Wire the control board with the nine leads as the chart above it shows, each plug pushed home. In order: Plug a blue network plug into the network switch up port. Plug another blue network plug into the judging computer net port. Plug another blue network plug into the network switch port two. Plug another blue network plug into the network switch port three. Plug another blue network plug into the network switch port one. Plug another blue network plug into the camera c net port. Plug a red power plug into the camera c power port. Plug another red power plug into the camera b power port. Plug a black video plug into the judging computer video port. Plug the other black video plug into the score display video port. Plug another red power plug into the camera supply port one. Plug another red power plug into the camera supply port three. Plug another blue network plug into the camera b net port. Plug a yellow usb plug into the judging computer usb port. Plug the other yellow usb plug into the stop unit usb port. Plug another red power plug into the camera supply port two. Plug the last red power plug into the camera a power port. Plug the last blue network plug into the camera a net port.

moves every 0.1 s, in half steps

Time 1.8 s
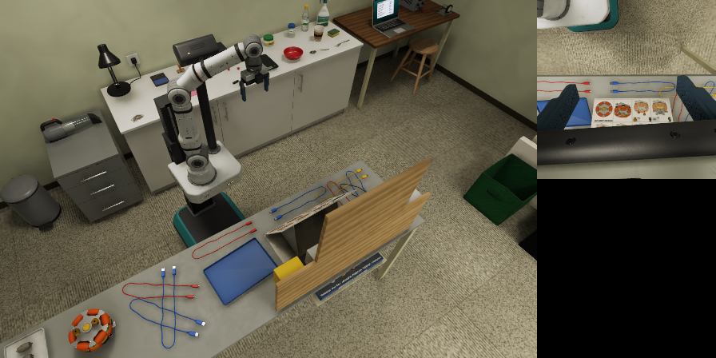C552 R483730553500600500581500559110e403716540

hold
B501500504
B505500513
B509500529
B514500547
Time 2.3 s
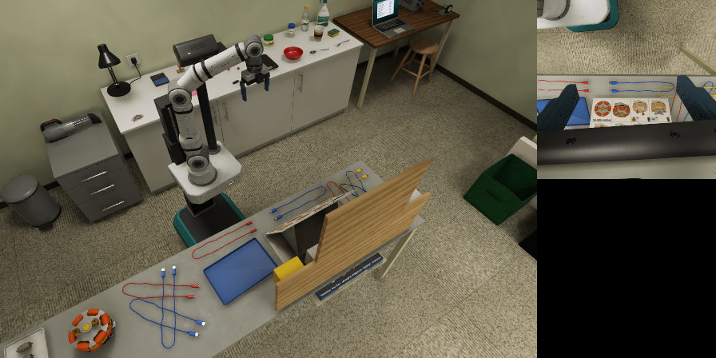C552 R484730553500600500579500561110e404716539

R501500503 B519501564
B523502581
B526501593
R497500500 B527501604
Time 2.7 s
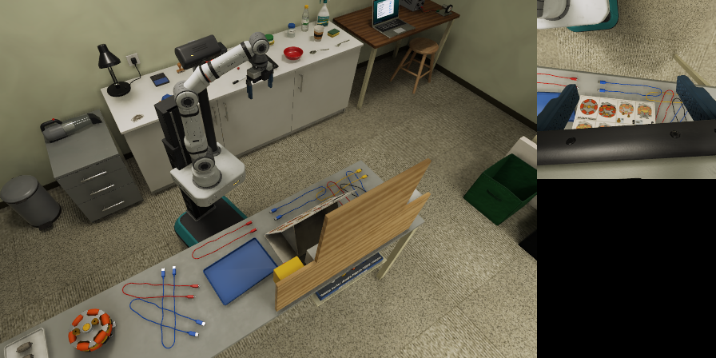C552 R489730559500600500571500571110e411716534

B530503614
B529502616
R500500500500498500500 B527501615
B527504611
